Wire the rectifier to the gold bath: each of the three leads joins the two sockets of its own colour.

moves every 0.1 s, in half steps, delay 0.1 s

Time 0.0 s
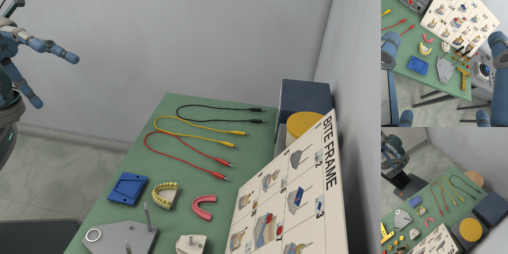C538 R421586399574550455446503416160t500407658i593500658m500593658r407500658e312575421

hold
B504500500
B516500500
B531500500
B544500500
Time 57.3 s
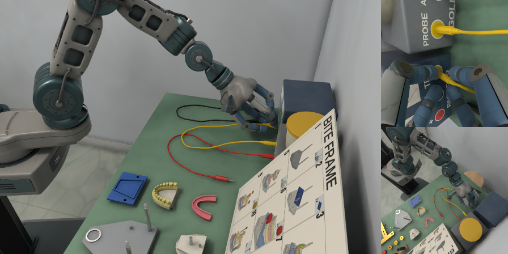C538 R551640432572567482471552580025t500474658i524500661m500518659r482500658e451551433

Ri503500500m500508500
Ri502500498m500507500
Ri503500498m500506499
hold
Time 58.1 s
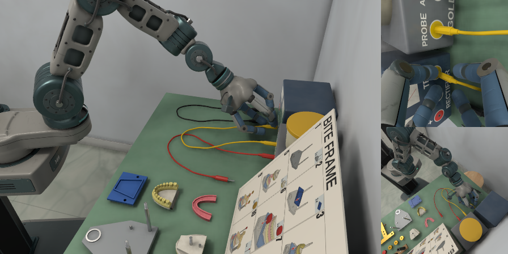C538 R551641431572567482471552580037t500474658i530500658m500530658r482500658e451551433

R489500498500494500500
R487502494500492500500
R488504497500492500500
R492502497
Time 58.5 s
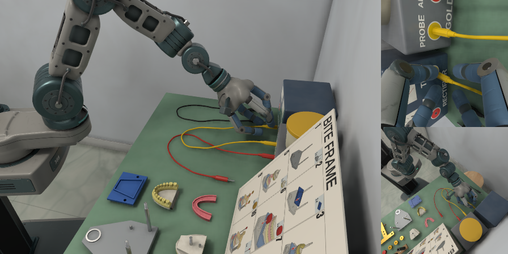C538 R549641431573567485468553579038t500474658i530500658m500530658r482500658e449550431

hold
R500500500
hold
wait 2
Rt500511501i493500501m500493501r506500500
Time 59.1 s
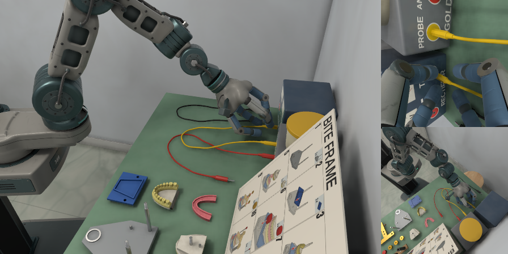C538 R548641431573567486467553578038t500474658i530500658m500530658r482500658e449550430

hold
Rt500512500
Rt500507499i493500501m500493501
Ri493500501m500493501
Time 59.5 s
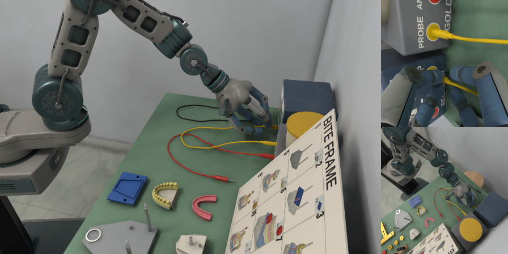C538 R548641431573567486467553578020t500485659i524500659m500524659r488500658e449550430

Rt500502499i493500500m500493500
Ri491500498m500491498
Ri489500497m500489497
Rm500490497
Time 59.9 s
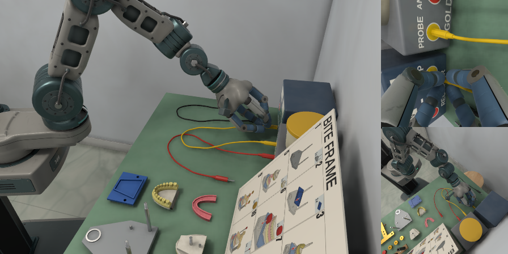C538 R548641431573567486467553578009t500488658i516500659m500516659r488500658e449550430

Ri489500497m500489497
Ri488500495m500488495
hold
hold
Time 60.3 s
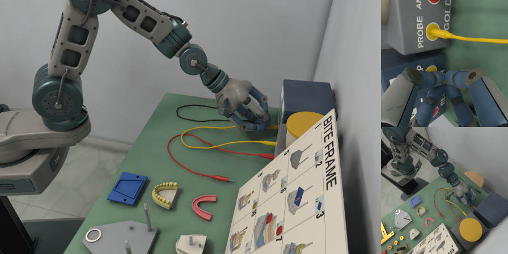C538 R548641431573567486467552578007t500488658i514500659m500514659r488500658e449550430

R504498498
R507496497
R510498495
R513498494
R516498494
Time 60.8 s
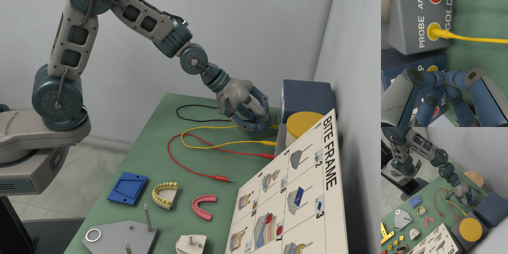C538 R549641431572568486466552578007t500488658i514500659m500514659r488500658e449550430

R519498493
R522498492
R523498494
R520498494
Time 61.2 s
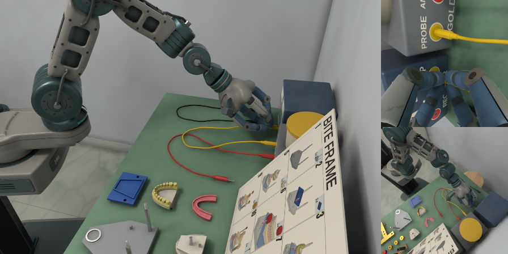C538 R550641430572568486466552578007t500488658i514500659m500514659r488500658e450551430

R523500494
R523500494
R523498494
R529498492
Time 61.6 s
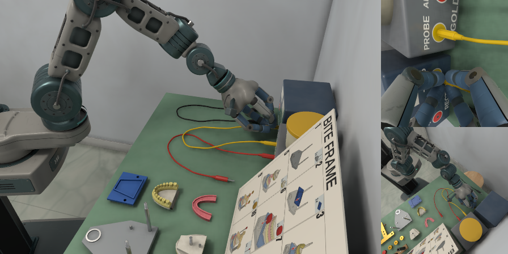C538 R552641430572568486466552578008t500488658i515500660m500514659r488500658e451551430

R529498492
R526498493
R520498494
R515498495
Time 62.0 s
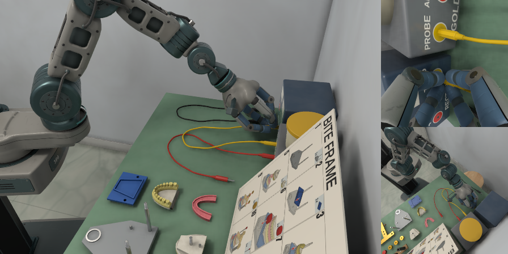C538 R552641430571569486465552578008t500488658i516500660m500514659r488500658e452552430

R510498495
R507498497
R502498497
R498498499
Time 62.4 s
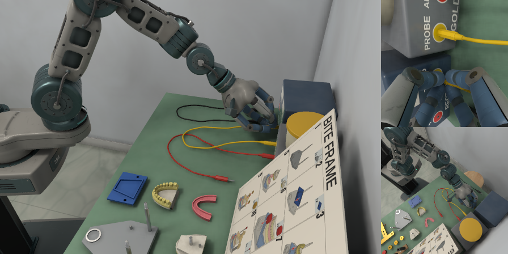C538 R552641430572568486466552578008t500488658i515500660m500514659r488500658e451551430

R498500499
hold
hold
Rt500494500i504500498m500504498r494500500
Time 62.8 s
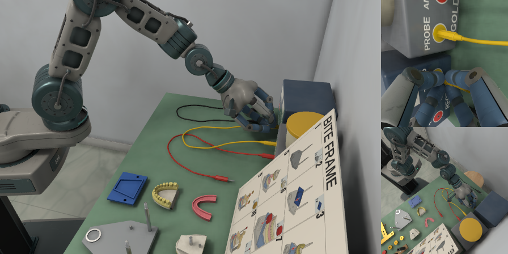C538 R552641430573567486467552578008t500488658i515500660m500514659r488500658e451551430

R500498500t500491500i508500497m500509497r490500500
Ri509500496m500510497
R497494501t500495500m500508498
R497486501i502500500m500502500
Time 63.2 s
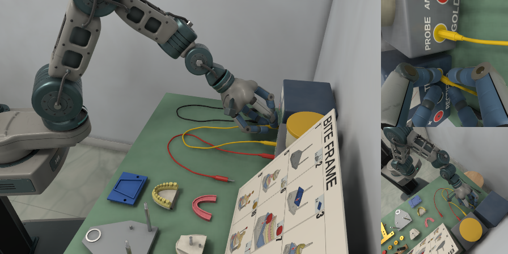C538 R552641430573567486467553578024t500479658i522500657m500522657r480500658e451551430

R496476502500498504500m500499501
R492466509502498511500
R488460518504498517500i499500501
R479462544504496519500
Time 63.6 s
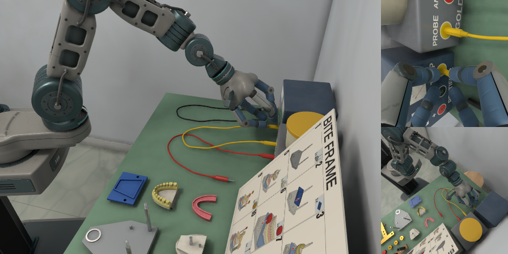C538 R550635431569571487464550578025t500478658i523500657m500523657r478500658e448549429

R472474570503494521500
R468490579503496521500
R471504574503496521500
R478510560503496521500
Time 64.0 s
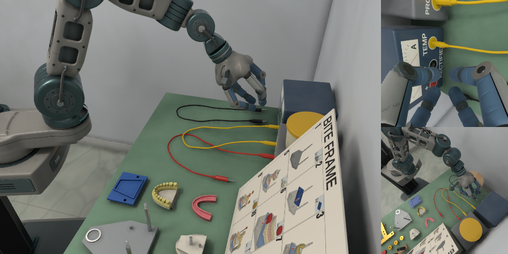C538 R544631445558581491454542578025t500478658i522500658m500522657r478500658e444548432

R484510542502496518500
R492506523502498511500
hold
hold
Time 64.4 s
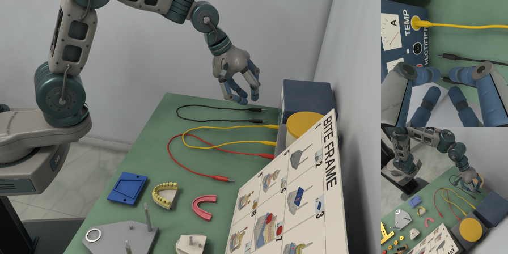C538 R540633453550586493448536578025t500478658i522500658m500522657r478500658e445549436

hold
hold
R513514487
R528530475
R534544470
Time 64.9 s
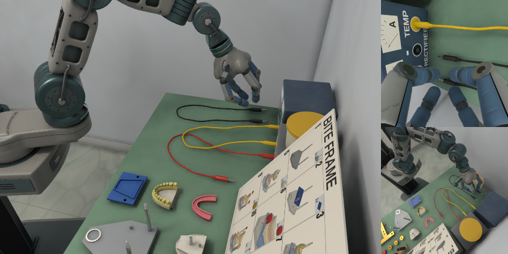C538 R542635451550587493448536578025t500478658i522500658m500522657r478500658e446549436

R528548475503498499500
R514544485
R507536493
R501526498
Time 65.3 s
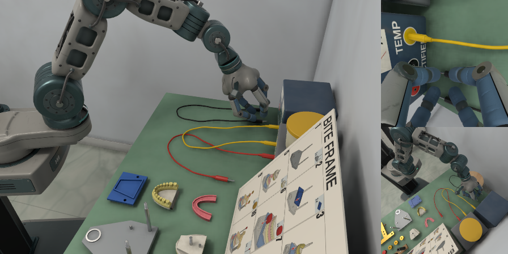C538 R547644447549587494448535578025t500478658i522500658m500522657r478500658e453553434

R499518502
R497510501
hold
hold
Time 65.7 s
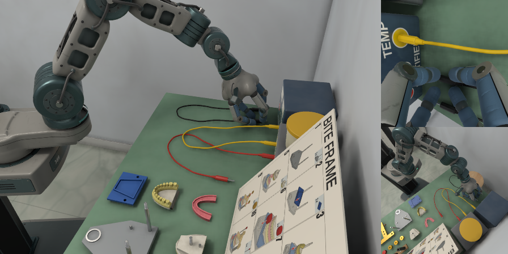C538 R547648447550587494448535578025t500478658i522500658m500522657r478500658e455554435

hold
Rt500493500i493500500m500493500r504500500
hold
Ri493500500m500493500
Rt500498500i493500500m500493500
Ri493500500m500493500
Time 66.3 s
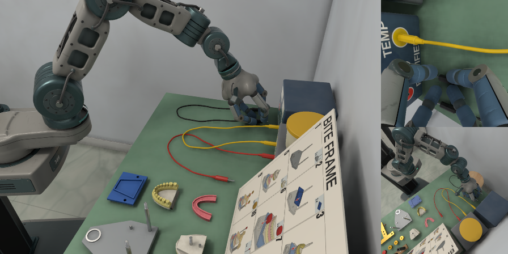C538 R547648447550587495448535578026t500472658i517500658m500517658r481500658e455554435

hold
Ri492500499m500492499
Ri488500496m500489496
Ri486500493m500486494
